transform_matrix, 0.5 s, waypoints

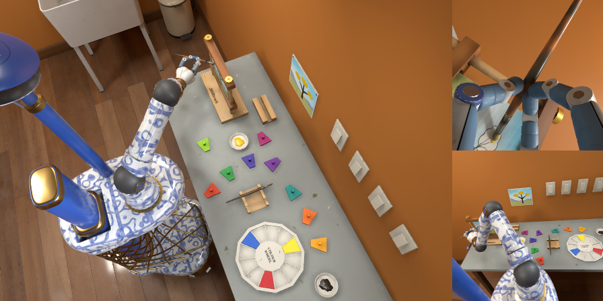R 472 516 989, 71 70 -10, 0 15 99, 4, tips 0 -13 145, 5 6 143, -5 7 142. Base. Camera 310 -584 2285, 9 42 -90, 93 -36 -8
matrix: -0.708 0.001 0.706 0.472 0.698 0.147 0.700 0.516 -0.103 0.989 -0.105 0.989; gripper: 0.004; thumb: 0.000 -0.013 0.145; index: 0.005 0.006 0.143; middle: -0.005 0.007 0.142
base: 0.000 0.000 0.000

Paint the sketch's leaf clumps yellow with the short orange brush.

matrix: -0.709 0.002 0.706 0.473 0.699 0.139 0.701 0.507 -0.096 0.990 -0.100 0.987; gripper: 0.006; thumb: 0.000 0.006 0.134; index: -0.011 -0.007 0.128; middle: 0.011 -0.007 0.129
